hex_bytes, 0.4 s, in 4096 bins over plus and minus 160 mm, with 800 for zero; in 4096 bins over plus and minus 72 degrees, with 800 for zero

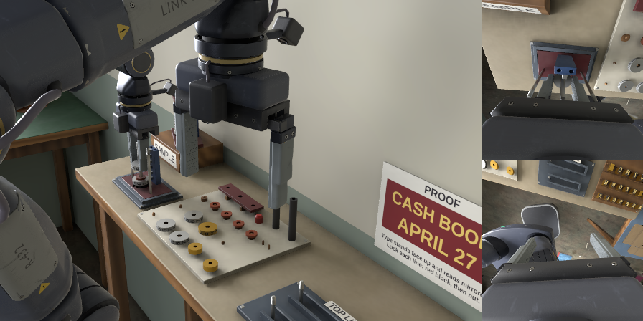R -10 268 555, 0 100 0, 78 0 -62, 110. L -214 504 1130, 0 100 0, 55 0 -84, 35. Camera 567, 0 41 91, 100 0 0

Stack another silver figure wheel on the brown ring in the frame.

8008008008008008000007FD7FE8EF800800800FFF
